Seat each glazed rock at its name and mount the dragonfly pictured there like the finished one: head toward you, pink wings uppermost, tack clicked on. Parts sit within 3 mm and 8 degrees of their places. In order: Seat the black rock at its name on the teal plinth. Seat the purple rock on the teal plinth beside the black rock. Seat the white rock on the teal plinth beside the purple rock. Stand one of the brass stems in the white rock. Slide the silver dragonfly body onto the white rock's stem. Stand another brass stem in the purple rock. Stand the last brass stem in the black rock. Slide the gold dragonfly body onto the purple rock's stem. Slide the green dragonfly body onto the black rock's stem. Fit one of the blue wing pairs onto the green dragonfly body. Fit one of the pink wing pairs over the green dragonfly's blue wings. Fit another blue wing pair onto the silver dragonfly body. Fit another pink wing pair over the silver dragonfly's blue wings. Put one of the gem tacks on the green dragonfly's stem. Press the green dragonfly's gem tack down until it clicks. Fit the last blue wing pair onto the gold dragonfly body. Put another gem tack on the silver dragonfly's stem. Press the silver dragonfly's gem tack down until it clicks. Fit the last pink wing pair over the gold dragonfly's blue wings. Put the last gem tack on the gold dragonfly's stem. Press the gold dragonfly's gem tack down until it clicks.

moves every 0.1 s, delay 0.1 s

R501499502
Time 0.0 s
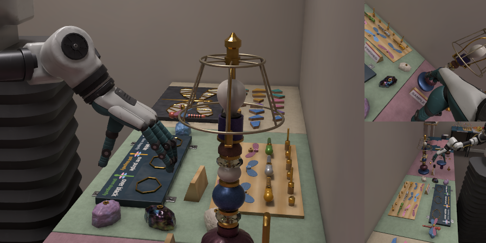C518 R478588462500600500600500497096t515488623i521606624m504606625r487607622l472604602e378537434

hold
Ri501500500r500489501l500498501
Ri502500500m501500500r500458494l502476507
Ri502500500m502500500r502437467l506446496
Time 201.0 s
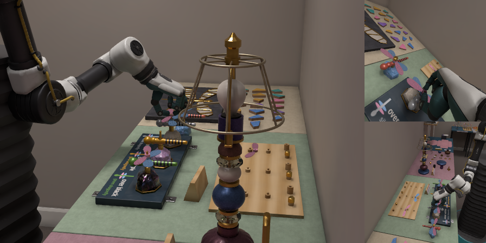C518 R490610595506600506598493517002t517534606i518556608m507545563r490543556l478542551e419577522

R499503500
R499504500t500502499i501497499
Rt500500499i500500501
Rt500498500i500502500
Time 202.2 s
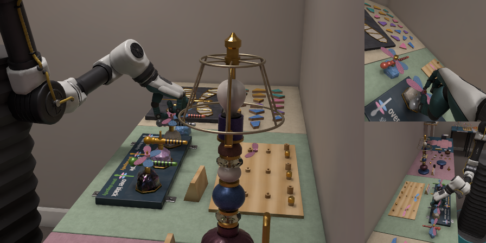C518 R490611595506600506598493517010t518529607i518565608m507543573r490540563l479539557e419577522

Rr500500502l500500501
Rl500500501
R499498500t500498500i500502500
R500493499
R501488497500501500500
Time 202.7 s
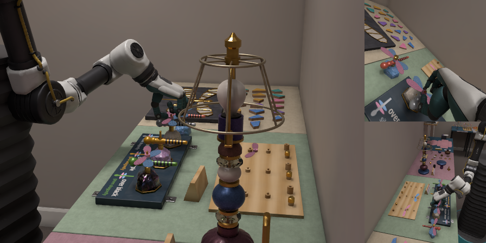C518 R490611595506600506598493517011t518529606i518565608m507543574r490540566l479539559e419577522

R507489489500503500500
R514493479500505500500
R523497468499507501500
R528499461499509501500
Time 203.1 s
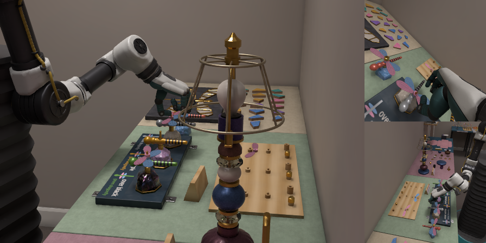C518 R494608590506600506599493512012t518528606i518566608m507543574r490540566l479539559e422577519

R532502456499510501500
R533502454499511500500
R534503453499511500500
R534503453499512501500
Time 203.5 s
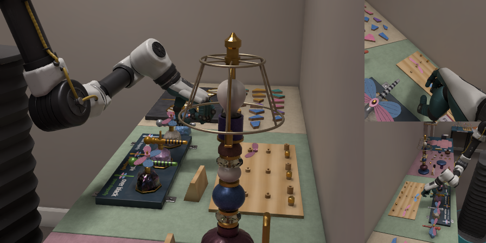C518 R508609571506600504600495498012t518528606i518566608m507543574r490540566l479539559e435575505

R533504454499512501500
R533504454499512501500
R534506453499513501500
R534505454499513501500
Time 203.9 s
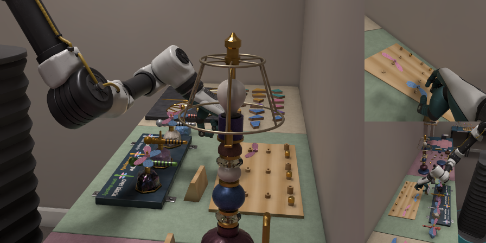C518 R522612552504600502598496482012t518528606i518566608m507543574r490540566l479539559e448567489

R534506454499513501500
R534506454499513501500
R534507454500514501500
R533507453500514501500
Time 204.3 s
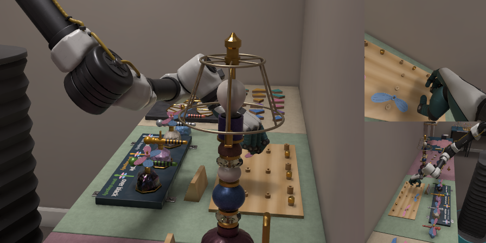C518 R536615533502600501593498464012t518528606i518566608m507543574r490540566l479539559e459556479

R533508453499514501500
R533509455499514501500
R529509461499513501500
R524508466500512501500
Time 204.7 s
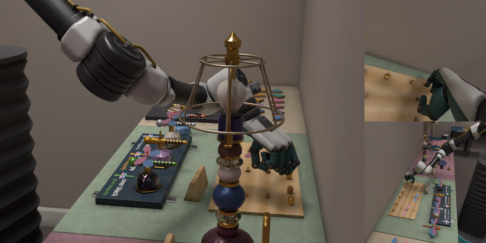C518 R551620512500600500583500444012t518528606i518566608m507543574r490540566l479539559e466549479

R517508476500509500500
R511507484499506500500
R504505493
hold
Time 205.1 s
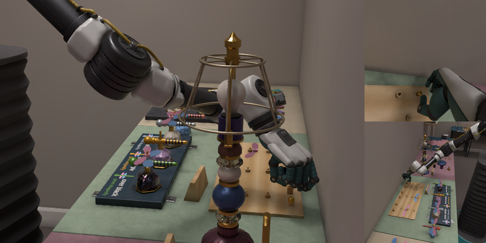C518 R556623505499600500577501437012t518528606i518566608m507543574r490540566l479539559e467550483

R499498501500500499500
hold
hold
hold
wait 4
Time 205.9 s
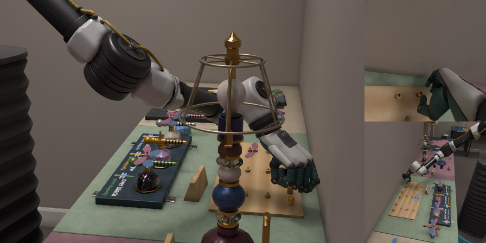C518 R556623505500600500577500437012t518528606i518566608m507543574r490540566l479539559e467550484

R499497501
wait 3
R498503500
R498508500
R498512500
R498513500
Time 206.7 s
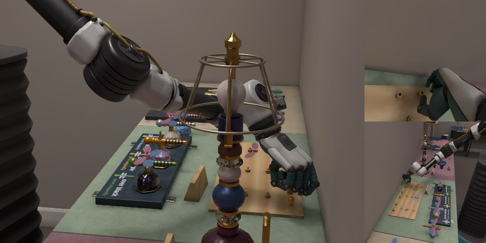C518 R556627505500600500577500436012t518528606i518566608m507543574r490540566l479539559e466552487

R498510501
R498507501
hold
hold
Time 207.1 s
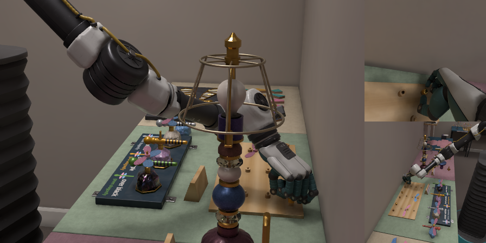C518 R556631505500600500577500437012t518528606i518566608m507543574r490540566l479539559e465554490

hold
Rt500505500i501495500
hold
Ri501495500
Ri500495500
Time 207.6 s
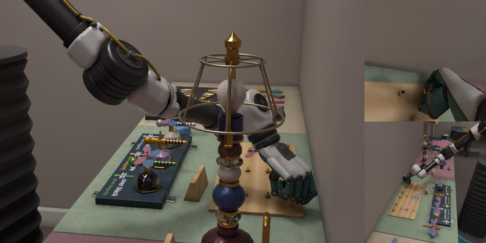C518 R556631505500600500577500437005t518532607i519561608m507543574r490540566l479539559e465554490

Rt500501500i500495500
Rt500502500i500497500
Rt500500499i500498499
Rt500502497i500497497m500500498r500500498l500501498
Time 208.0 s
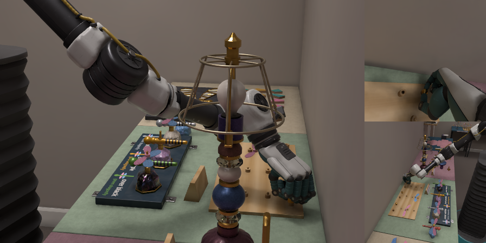C518 R556630505500600500577500437004t518532607i518558609m507543574r490540566l479539559e465554490

Rt501504497i501495496m500500497r500500497l501500497
Ri501496497m500500497l501501497
Rt500505499i501495498m500500497r500500497l501501497
Rm500500497r500500497
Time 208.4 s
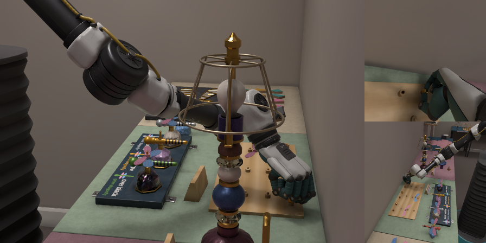C518 R556631505500600500577500437002t518534605i518558607m507543571r490540563l479540556e465554490

Ri501494498m500500497l500500498
Rt500504498m500500497r500500497l500500498
hold
R499497500m500500497r500501497l500501498
